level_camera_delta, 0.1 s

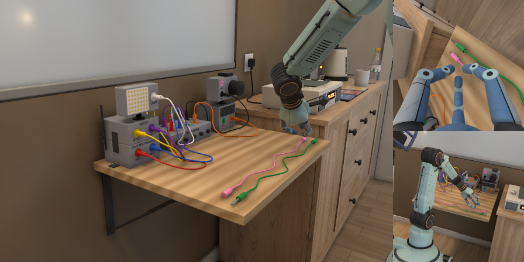R 340 292 1027, 39 73 56, -44 69 -58, 18, tips 0 -17 147, 15 8 146, -15 8 146. Base. Camera 348, 0 28 96, 100 0 0

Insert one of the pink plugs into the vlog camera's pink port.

R504505504499501499499t500499500i500500500m500500500 B500500500
